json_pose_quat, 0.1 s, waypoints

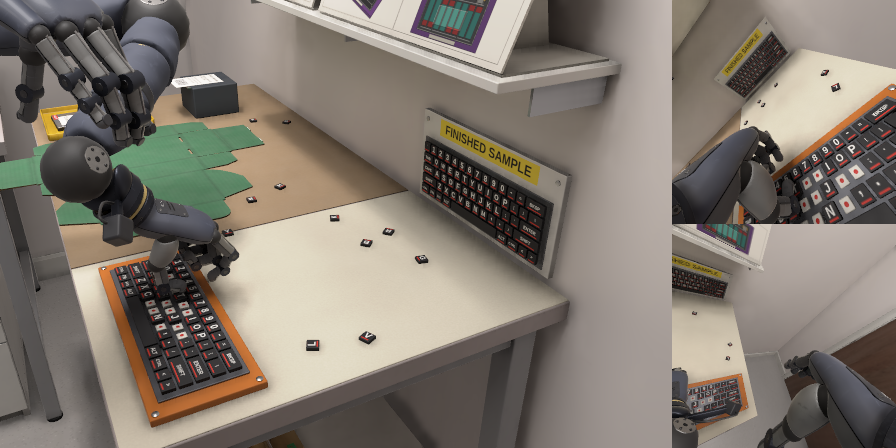R 518 35 312, 0 0 -100, 100 0 0, 96, tips 15 -12 123, 21 106 124, 4 106 125, -13 107 122, -28 104 102. L 496 206 25, -2 10 -99, -69 -72 -6, 16, tips 18 -25 108, 17 -68 108, 6 -43 74, -10 -40 66, -21 -39 60. Base. Camera 891 -382 485, -29 83 -47, 95 32 0
{"right": {"position": [0.518, 0.035, 0.312], "rotation": [0.000, -0.707, -0.707, 0.001], "gripper": 0.096, "thumb": [0.015, -0.012, 0.123], "index": [0.021, 0.106, 0.124], "middle": [0.004, 0.106, 0.125], "ring": [-0.013, 0.107, 0.122], "little": [-0.028, 0.104, 0.102]}, "left": {"position": [0.496, 0.206, 0.025], "rotation": [0.042, -0.927, 0.372, 0.030], "gripper": 0.016, "thumb": [0.018, -0.025, 0.108], "index": [0.017, -0.068, 0.108], "middle": [0.006, -0.043, 0.074], "ring": [-0.010, -0.040, 0.066], "little": [-0.021, -0.039, 0.060]}, "base": [0.000, 0.000, 0.000]}

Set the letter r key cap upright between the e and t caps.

{"right": {"position": [0.516, 0.034, 0.313], "rotation": [0.000, -0.707, -0.707, 0.000]}, "left": {"position": [0.539, 0.264, 0.040], "rotation": [0.004, -0.953, 0.301, 0.020], "gripper": 0.015, "thumb": [0.018, -0.026, 0.107]}}
